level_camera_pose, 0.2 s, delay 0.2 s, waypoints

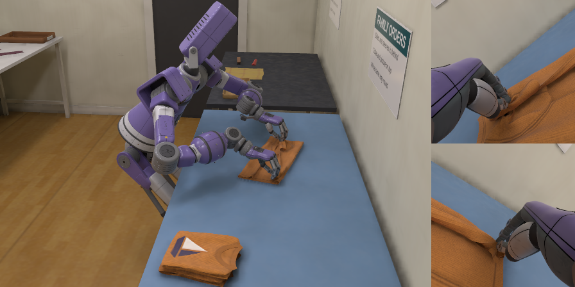R 226 888 1625, 37 92 -14, 86 -40 -33, 0, tips 17 48 121, 21 57 126, 4 52 124, -13 49 122. L 290 871 1922, 36 92 -14, -86 39 33, 0, tips 14 -48 121, 21 -53 125, 4 -56 125, -12 -50 122. Base. Camera 1720, 0 42 91, 100 0 0
R556722656537592486586460467000t500500500i500500500m500500500r500500500 L573718730536592486414539533000t500500500i500500500m500500500r500500500 B500500500

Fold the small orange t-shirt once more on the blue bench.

R556722656538592486585460467000t503530481i499474488m500491494 L571719731536592486414539533000t507470481i498520489m501512494
